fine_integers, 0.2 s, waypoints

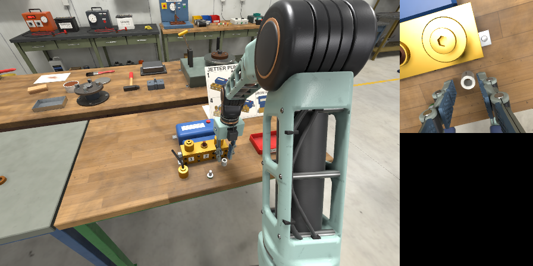R 495 14 936, 0 0 -100, 22 -98 0, 36. Base. Camera 4 132 1487, 76 -2 -65, -3 -100 0
49524,1438,93602,-31200,-3480,50,3594,0,0,0

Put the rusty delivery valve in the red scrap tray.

50495,2861,97367,-31201,-3480,35,2595,-4,21,6
